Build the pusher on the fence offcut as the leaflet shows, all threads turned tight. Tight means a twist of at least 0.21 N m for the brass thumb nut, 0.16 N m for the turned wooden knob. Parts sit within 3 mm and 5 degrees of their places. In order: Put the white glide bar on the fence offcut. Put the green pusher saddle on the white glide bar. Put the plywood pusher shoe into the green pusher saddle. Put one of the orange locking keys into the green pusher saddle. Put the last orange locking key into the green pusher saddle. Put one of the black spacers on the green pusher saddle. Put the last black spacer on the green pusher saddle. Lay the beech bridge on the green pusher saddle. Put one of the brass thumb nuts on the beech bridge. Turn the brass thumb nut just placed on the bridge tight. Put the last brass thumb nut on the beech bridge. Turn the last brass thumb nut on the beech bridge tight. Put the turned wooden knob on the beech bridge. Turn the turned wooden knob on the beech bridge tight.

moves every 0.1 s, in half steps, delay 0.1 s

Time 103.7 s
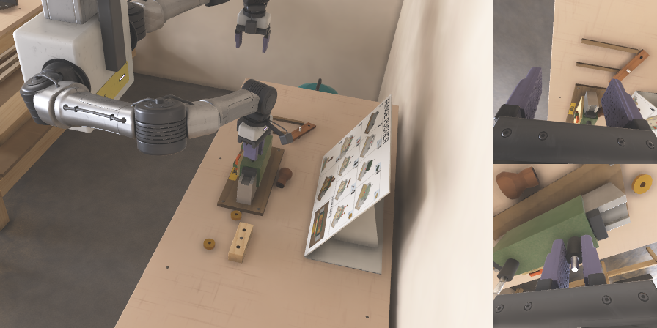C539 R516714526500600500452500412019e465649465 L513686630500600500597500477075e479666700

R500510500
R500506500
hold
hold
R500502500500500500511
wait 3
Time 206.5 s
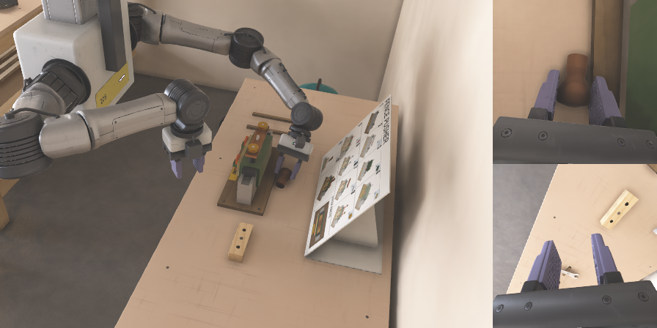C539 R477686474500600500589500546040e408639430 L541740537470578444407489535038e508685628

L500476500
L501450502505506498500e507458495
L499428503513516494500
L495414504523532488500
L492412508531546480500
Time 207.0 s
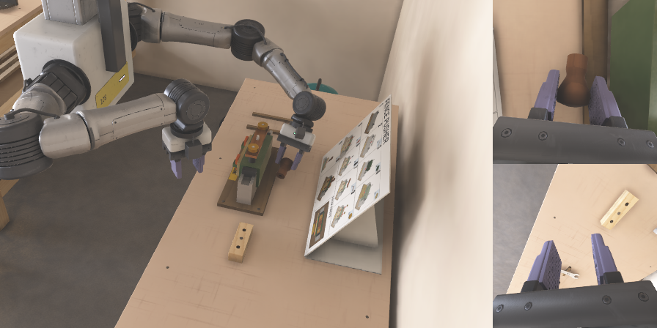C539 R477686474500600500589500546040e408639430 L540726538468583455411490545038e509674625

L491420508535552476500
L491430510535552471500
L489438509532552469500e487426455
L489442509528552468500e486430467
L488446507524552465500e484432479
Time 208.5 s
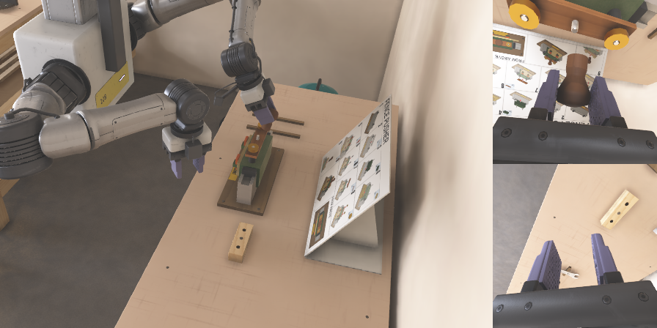C539 R477686474500600500589500546040e408639430 L523692541553584490522498598038e499629624

L468518497490532476500
L481518497493520484500
L491514500496512491500
L497506499498506496500
L500502500
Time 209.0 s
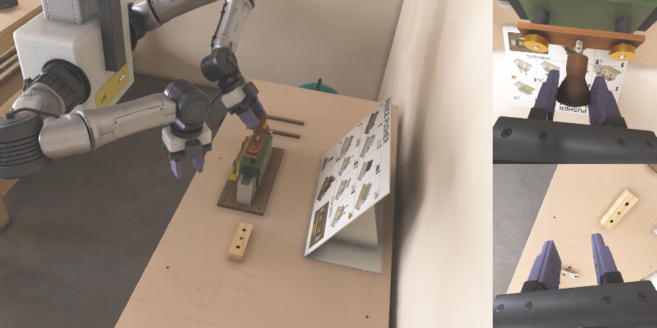C539 R477686474500600500589500546040e408639430 L518695540560576475539500592038e500630627

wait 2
L502502499
L502506499499500498500
L502510499e499500494
L502512499
L502510499
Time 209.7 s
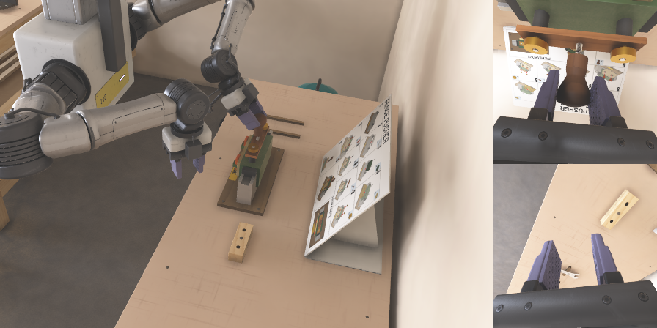C539 R477686474500600500589500546040e408639430 L518697540561575474539500592038e500630626

L500510500
L500510500
L500512500
L500510500
hold
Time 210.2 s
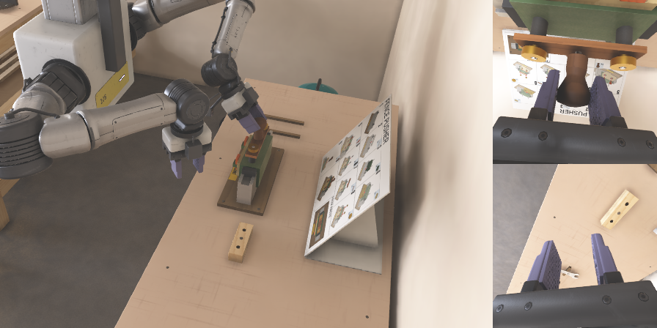C539 R477686474500600500589500546040e408639430 L519700540561575475539500592038e501632626

hold
L500502500500500500500
L500500500
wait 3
L500500500500500500510
hold
hold
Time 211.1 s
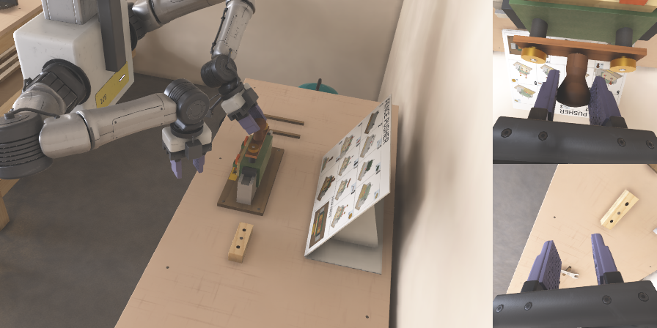C539 R477686474500600500589500546040e408639430 L518700540561575474539500592038e501632626

hold
L500500500501498502500
L500502500503492507500
L502502499507484516500
L502502499508472529500
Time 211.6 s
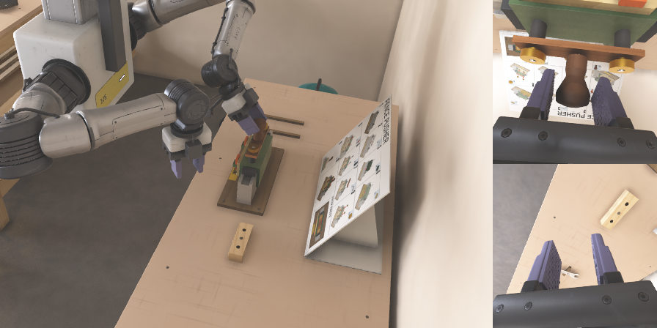C539 R477686474500600500589500546040e408639430 L519700540558579480534499594048e501632624

L503500501509462540500
L503500501509456546500
L502500499506454550500
L499502498502454549500
L500500500498456545500e508524494
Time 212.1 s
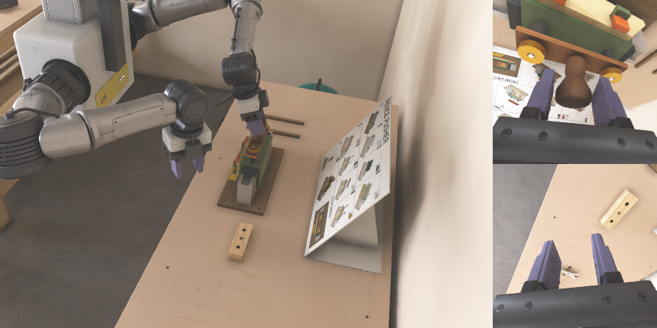C539 R477686474500600500589500546040e408639430 L519700540526597501496500600048e503637619

L500500500495464537500
L501500497494472531500
L502500499494480522500
L500500500497476512500
L500500500498454505500
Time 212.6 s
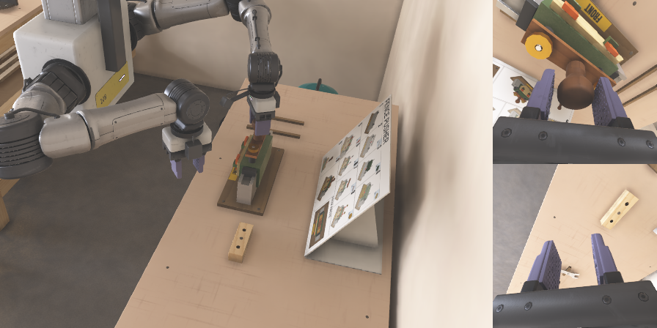C539 R477686474500600500589500546040e408639430 L519700540501600500473500596048e504642619

L500500500498430501500e496486495
L500500500500418500500
L500500500500416500500
L500500500500416500500e491480495
L500500500500426500460
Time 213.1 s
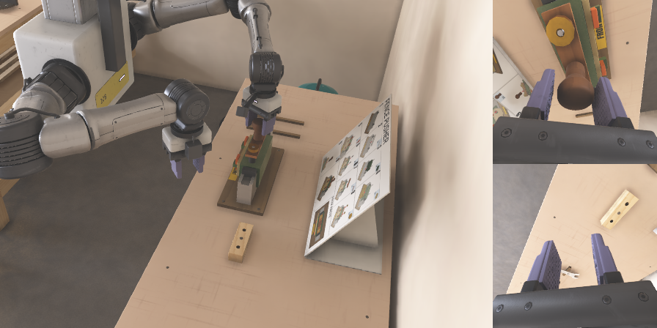C539 R477686474500600500589500546040e408639430 L519700540500600500420500560048e503639619

L500500500500456500460
L500500500500484500460
L500498500500498500460
L500498500500500500490
L502498499500500500490
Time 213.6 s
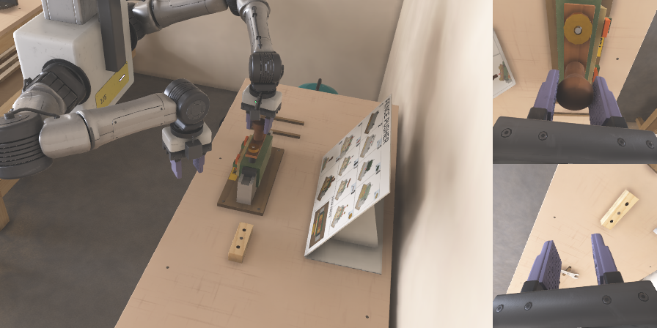C539 R477686474500600500589500546040e408639430 L519700540500600500407500536038e502637618

L502498499500500500490
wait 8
L502498499500544500500
L502498499500588500500e506516504
L502498499500610500500
L500498500499610498500
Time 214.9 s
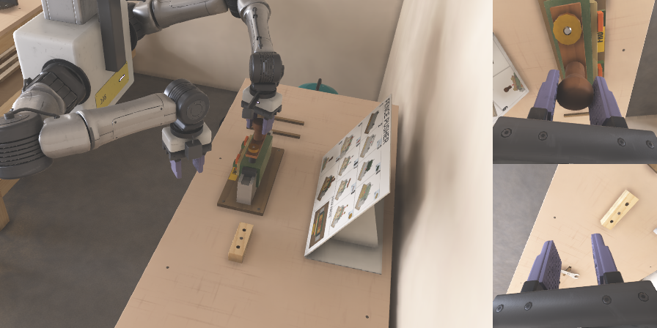C539 R477686474500600500589500546040e408639430 L519700540500600500422500562038e503639618

L500498500500610500500e509522505
L502498499500610500500
L502498499500610500500e505516502
L502498499500610500500
L500498500500610500500
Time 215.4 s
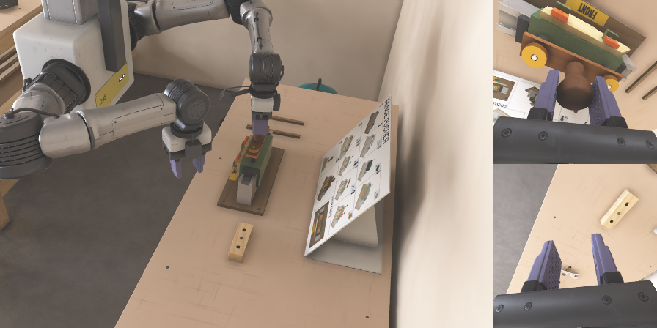C539 R477686474500600500589500546040e408639430 L519700540500600500518501598038e505645620

L500498500502610499500e504516500
L502498499502610499500
L502498499502612499500e504514498
L502498499500612500500
L502498499500610500500e502508499
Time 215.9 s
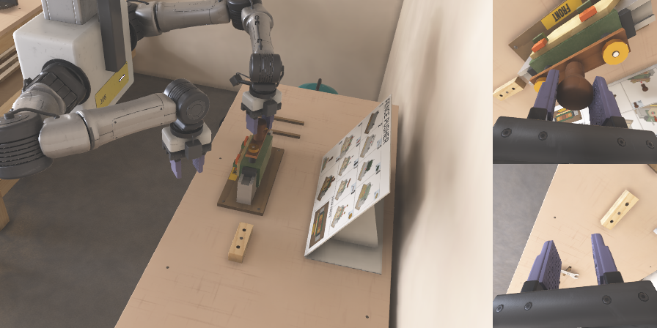C539 R477686474500600500589500546040e408639430 L519700540499600500588501548039e506650620

L502498499499610498500
L502498499499610498500
L502498499499610498500
L502498499500610500500e502510499
L502498499500610500500
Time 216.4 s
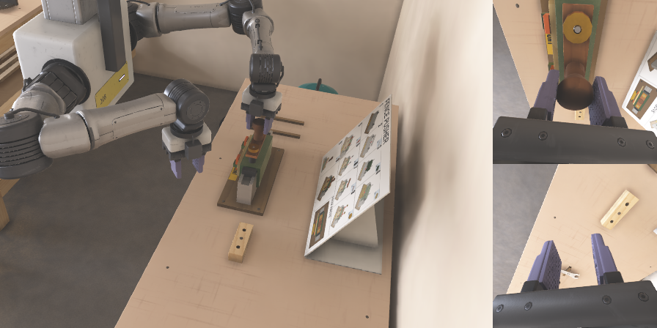C539 R477686474500600500589500546040e408639430 L519700540500600500588500453038e507654621

L502498499499612498500
L502498499499610498500e501506502
L502498499500610500500
L502498499500610500500
L502498499500610500500e501506502
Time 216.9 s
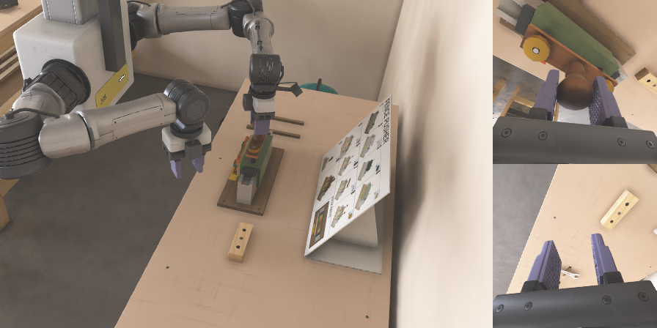C539 R477686474500600500589500546040e408639430 L519700540500600500500500400038e508657620

L500498500500610500500
L500498500500612500500
L502498499500612500500
L502498499500604500500e500502500
L502498499500566500500
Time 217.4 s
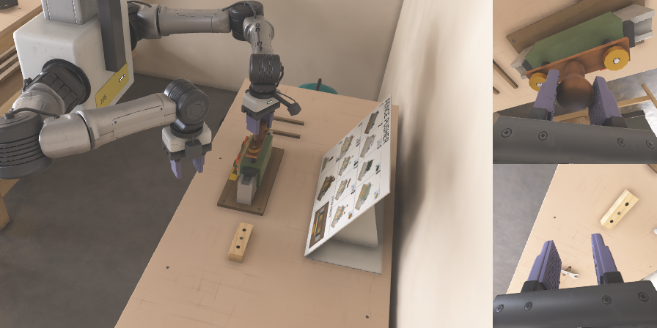C539 R477686474500600500589500546040e408639430 L519700540500600500422500437038e508659620

L500498500500526500500
hold
hold
L502498499500500500510
L502498499500500500507
hold
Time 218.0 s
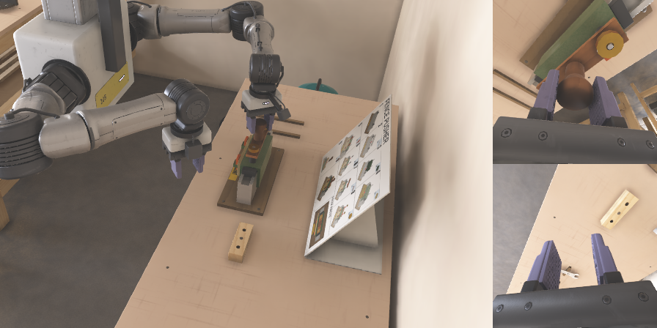C539 R477686474500600500589500546040e408639430 L519700540500600500407500463038e508659621

hold
L500500500500492500500
L498500501500454500500
L498500501500412500500
L500500500500388500500e499490498
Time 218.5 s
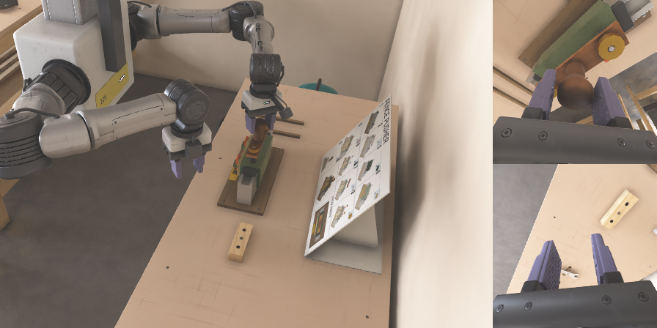C539 R477686474500600500589500546040e408639430 L519700540500600500417500444046e508659621

L500500500500382500500
L500500500500384500500
L500500500500384500500e498488496
L500500500500382500500
L500498500500382500500
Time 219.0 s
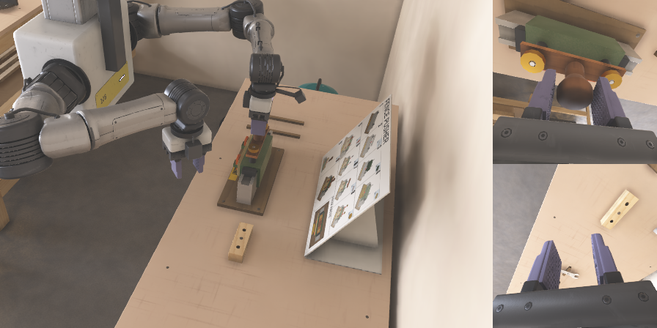C539 R477686474500600500589500546040e408639430 L519700540500600500496500400046e508657621

L500500500500384500500e497486499
L500500500500384500500
L500500500500384500500
L500500500500382500500e497486499
L500500500500382500500
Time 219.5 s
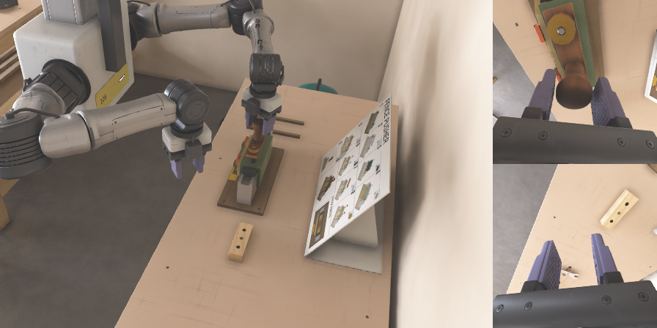C539 R477686474500600500589500546040e408639430 L519700540500600500584500446046e507654621

L500500500500384500500e497482497
L500500500500384500500
L499498498500384500500
L500500500500384500500e495480498
L500500500500382500500
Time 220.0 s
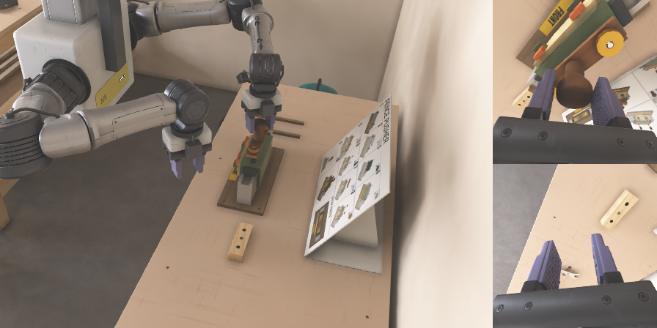C539 R477686474500600500589500546040e408639430 L519700540500600500589500546046e507650620

L500498500500382500500
L500500500500384500500e495482498
L500500500500384500500
L500500500500384500500e492476497
L500500500500384500500
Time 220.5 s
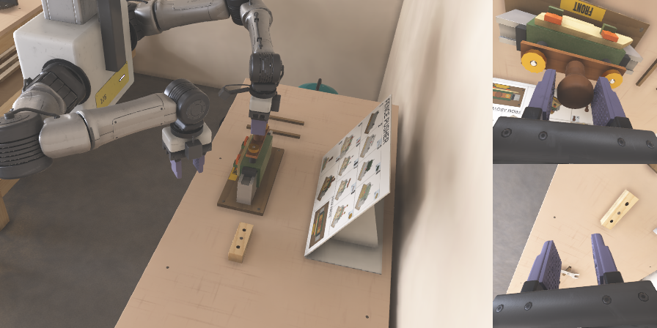C539 R477686474500600500589500546040e408639430 L519700540500600500504500600046e505645620

L500498500500384500500
L500500500500382500500e491476495
L500500500499390498500
L500500500500430500500
L500500500500472500500
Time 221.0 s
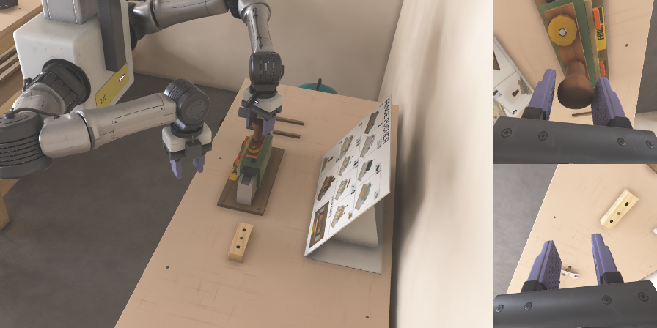C539 R477686474500600500589500546040e408639430 L519700540500600500413500549045e503638618

hold
L500500500500500500460
L500500500500502500460
L500500500500502500460
hold
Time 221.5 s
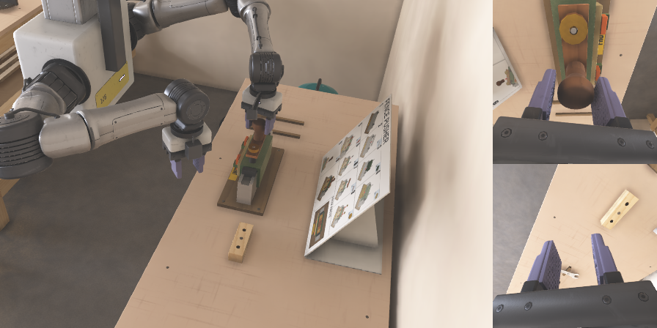C539 R477686474500600500589500546040e408639430 L519700540500600500411500545045e503638618

L500500500500500500460
L500500500500500500490
L500500500500508500490
L500500500500546500490
L500500500500588500500e506516504
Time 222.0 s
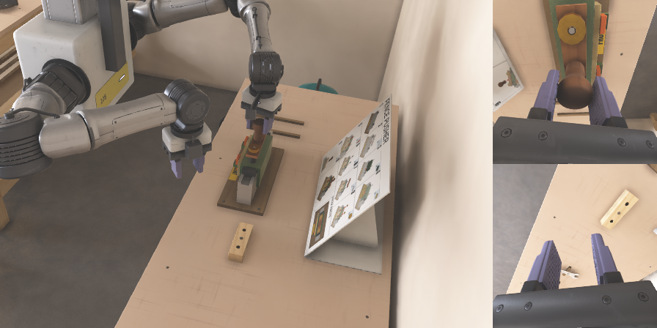C539 R477686474500600500589500546040e408639430 L519700540500600500413500549038e503638618

L500500500501612502500
L500500500501616502500
L500500500501616502500e507520501
L500500500500616500500
L500500500502618499500
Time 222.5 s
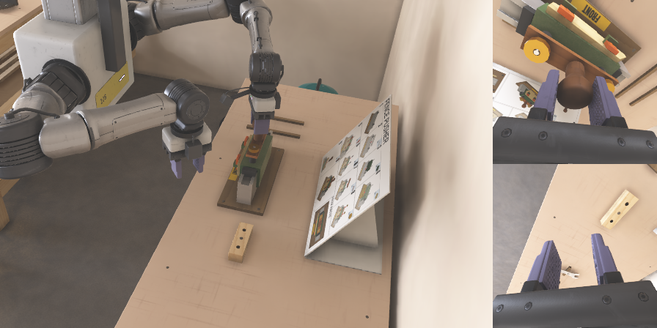C539 R477686474500600500589500546040e408639430 L519700540500600499504501600038e505645620

L500500500502618499500e504516500
L502500499503616501500
L502500499502618499500
L502500499502618499500e504516498
L502500499502618499500
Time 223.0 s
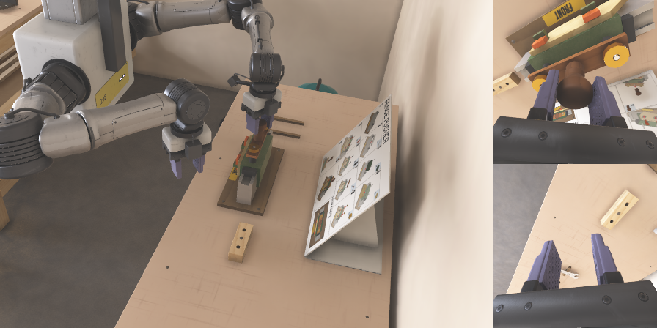C539 R477686474500600500589500546040e408639430 L519700540499600499589501546038e507650621

L502500499502616499500
L502500499499616498500e503512501
L502500499499616498500
L502500499499618498500
L502500499500618500500e502512499
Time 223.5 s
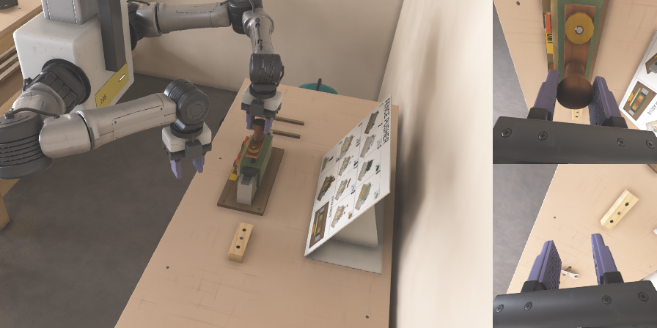C539 R477686474500600500589500546040e408639430 L519700540500600500585501447038e507654620

L502500499500616500500
L502500499499616498500
L500500500499616498500e503512501
L500500500500618500500
L502500499500618500500e501506502
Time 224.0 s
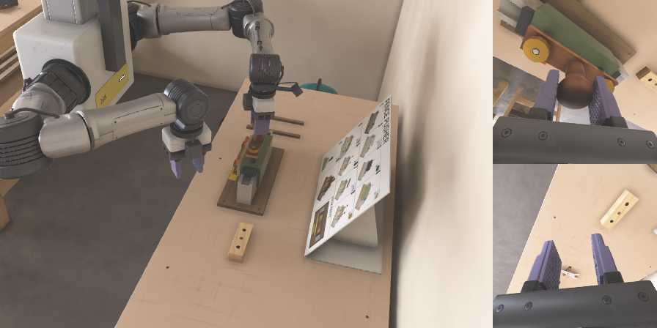C539 R477686474500600500589500546040e408639430 L519700540500600500497500400038e508657620

L502500499498618501500
L500500500500618500500
L500500500500616500500e502510499
L500500500500608500500
L500500500500570500500
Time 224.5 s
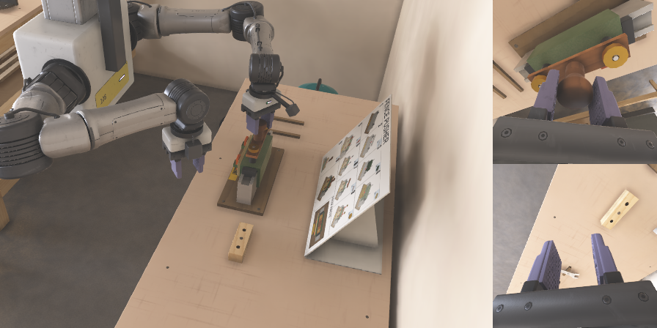C539 R477686474500600500589500546040e408639430 L519700540500600500418500443038e508659620

L500500500500528500500
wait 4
L500502500
hold
hold
L500502500500500500510
L500502500500500500507
hold
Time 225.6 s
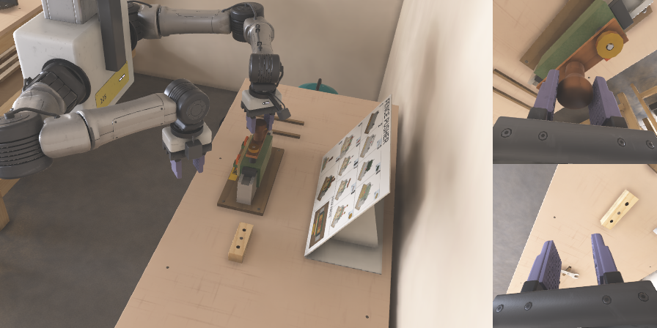C539 R477686474500600500589500546040e408639430 L519700540501600500407500462038e508660621

hold
hold
hold
L500500500500476500500e499494498
L500500500500432500500
L500500500500396500500e498488501
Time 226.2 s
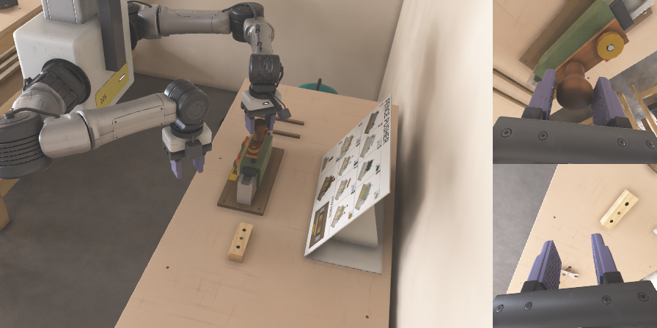C539 R477686474500600500589500546040e408639430 L519701540500600500413500451045e508659620

L500500500500384500500
L500500500500384500500
L500500500500384500500e498490501
L500500500500382500500
L500498500500382500500e498488501
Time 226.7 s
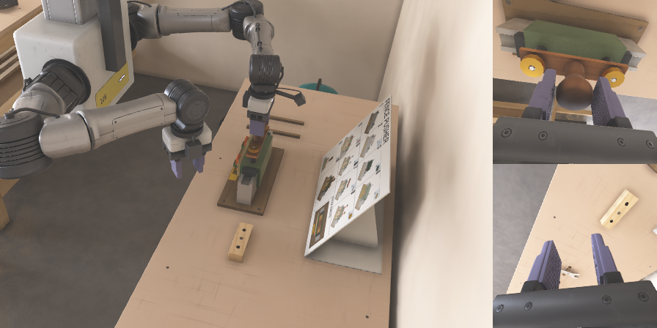C539 R477686474500600500589500546040e408639430 L519701540500600500496500400045e508657620

L500500500500382500500
L500500500500384500500e497484503
L500502500500384500500
L500498500500384500500
L500500500500384500500e497486499
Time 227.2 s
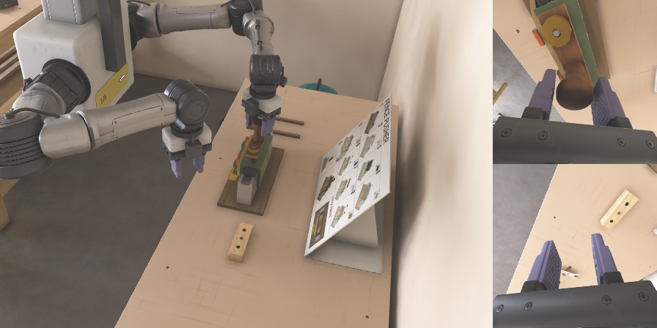C539 R477686474500600500589500546040e408639430 L519701540500600500584500446045e507654621

L500500500500382500500
L500500500500382500500
L500500500500384500500e496482500
L500498500500384500500
L500498500500382500500
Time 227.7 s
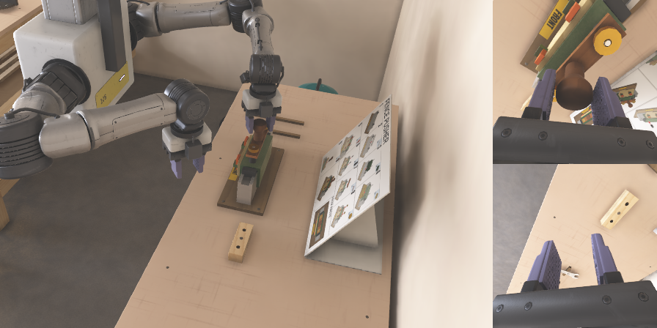C539 R477686474500600500589500546040e408639430 L519701540500600500593500537045e507651620

L500500500500384500500e496482500
L500500500500384500500
L500500500500384500500
L500500500500382500500e494480496
L500500500500382500500
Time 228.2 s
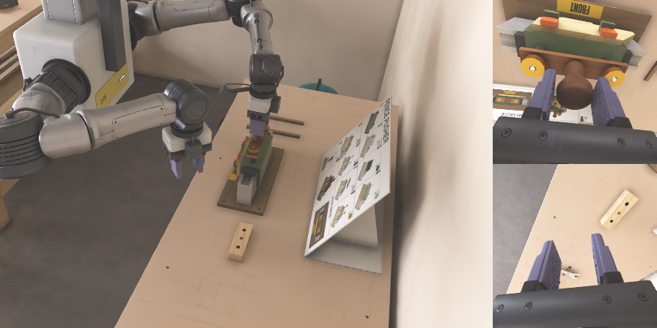C539 R477686474500600500589500546040e408639430 L519700540500600500515500599045e506646620

L500500500500384500500e491474495
L500500500500384500500
L500500500500384500500
L500500500500408500500
L500500500500452500500
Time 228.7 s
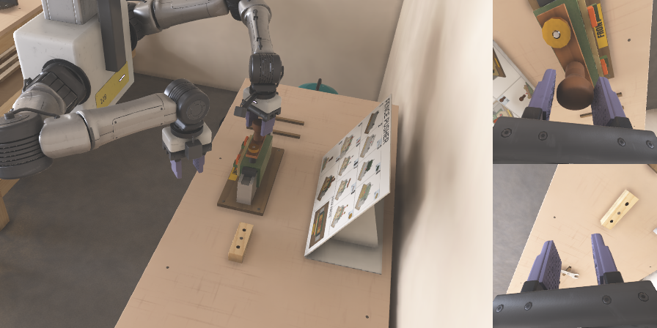C539 R477686474500600500589500546040e408639430 L519701540500600500417500555045e503640619

hold
hold
L500498500500500500460
L500498500500500500460
L500500500500500500460
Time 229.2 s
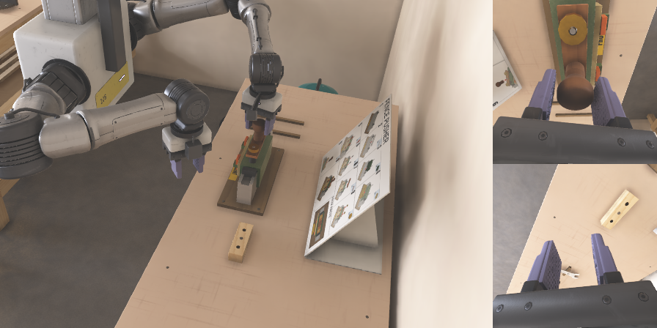C539 R477686474500600500589500546040e408639430 L519700540500600500410500545045e503640619

hold
L500500500500500500490
L500500500500500500490
L500500500500526500490e499498498
L500502500500570500490
